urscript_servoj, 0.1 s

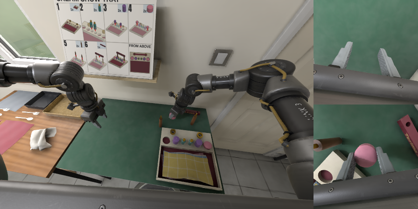R joints 92 18 -114 96 -54 -6 113, 548 -85 871, 15 20 -97, 81 -59 0, 44. L joints 108 48 -117 126 -72 2 69, 425 322 952, 0 0 -100, 99 -10 0, 55. Torso joints 751. Base. Head 3 49. Camera 128 4 1444, 66 3 -75, 5 -100 0
servoj([1.6122, 0.3059, -1.9828, 1.6776, -0.9375, -0.1036, 1.9772]) # right
rq_move(154) # right
servoj([1.8894, 0.8457, -2.0471, 2.1983, -1.2617, 0.0356, 1.2054]) # left
rq_move(127) # left
set_torso([0.751])
set_base([0.000, 0.000, 0.0000])
set_head([0.0500, 0.8488])

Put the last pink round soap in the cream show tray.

servoj([1.6282, 0.3387, -1.9967, 1.7810, -0.9244, -0.1180, 1.9200]) # right
rq_move(176) # right
servoj([1.8938, 0.8464, -2.0461, 2.1999, -1.2641, 0.0397, 1.2063]) # left
set_torso([0.749])
set_base([0.000, 0.000, 0.0001])
